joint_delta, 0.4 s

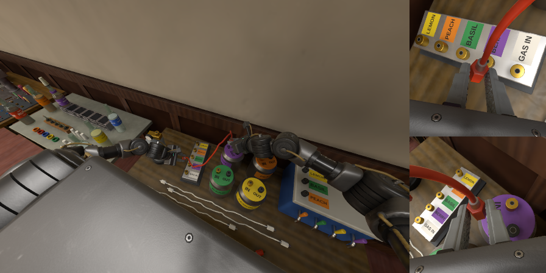R joints 65 11 -86 90 -37 -31 83, 564 114 1047, 39 62 -69, 85 -52 2, 21. L joints 1 57 -34 105 -29 -23 11, 434 356 884, 50 -32 -81, -86 -32 -40, 21. Torso joints 919. Base. Camera 118 37 1610, 56 30 -77, 47 -88 0

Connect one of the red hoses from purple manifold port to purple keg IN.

R490491513447540493486479 L482487539461497616626479 B500500500
